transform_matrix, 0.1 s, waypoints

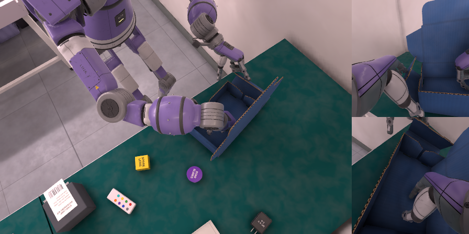R 571 -63 25, -7 -30 -95, 23 92 -30, 22, tips 15 21 125, 15 73 125, 6 43 74, -10 40 66. L 499 125 80, 45 -33 -83, -86 -42 -30, 67, tips 15 8 124, 14 -105 123, 7 -44 74, -10 -40 66. Base. Camera 709 -308 830, -33 21 -92, 73 68 -10
right matrix: -0.970 0.235 -0.070 0.571 0.245 0.923 -0.296 -0.063 -0.005 -0.304 -0.953 0.025; gripper: 0.022; thumb: 0.015 0.021 0.125; index: 0.015 0.073 0.125; middle: 0.006 0.043 0.074; ring: -0.010 0.040 0.066
left matrix: 0.250 -0.857 0.451 0.499 -0.845 -0.420 -0.332 0.125 0.474 -0.298 -0.829 0.080; gripper: 0.067; thumb: 0.015 0.008 0.124; index: 0.014 -0.105 0.123; middle: 0.007 -0.044 0.074; ring: -0.010 -0.040 0.066
base: 0.000 0.000 0.000

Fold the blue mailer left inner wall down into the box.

right matrix: -0.970 0.232 -0.076 0.571 0.245 0.919 -0.308 -0.063 -0.002 -0.318 -0.948 0.015; gripper: 0.036; index: 0.012 0.100 0.123
left matrix: 0.099 -0.872 0.479 0.521 -0.939 -0.241 -0.246 0.103 0.330 -0.425 -0.843 0.088; gripper: 0.066; thumb: 0.015 0.007 0.124; index: 0.016 -0.106 0.122; middle: 0.007 -0.044 0.075; ring: -0.010 -0.040 0.065
